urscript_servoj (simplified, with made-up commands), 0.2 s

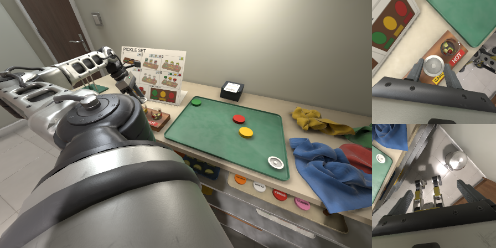R joints 133 41 -102 105 -55 98 -117, 372 -156 316, 0 0 -100, 0 -100 0, 110. L joints 96 128 -93 79 -70 83 -71, 139 667 112, 40 -15 -91, -36 -93 0, 50. Torso joints 381. Base. Head 63 42. Camera 78 74 442, 34 66 -67, 89 -46 0
right: servoj([2.3139, 0.7079, -1.7818, 1.8242, -0.9615, 1.7102, -2.0427])
right: rq_move(0)
left: servoj([1.6782, 2.2351, -1.6190, 1.3778, -1.2283, 1.4487, -1.2444])
left: rq_move(139)
set_torso([0.381])
set_base([0.000, 0.000, 0.0000])
set_head([1.0913, 0.7277])

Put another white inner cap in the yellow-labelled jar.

right: servoj([2.3131, 0.7090, -1.7823, 1.8266, -0.9627, 1.7086, -2.0423])
left: servoj([1.6886, 2.2385, -1.6511, 1.3487, -1.2281, 1.4420, -1.2924])
left: rq_move(150)
set_base([0.000, 0.000, 0.0004])
set_head([1.0894, 0.7272])
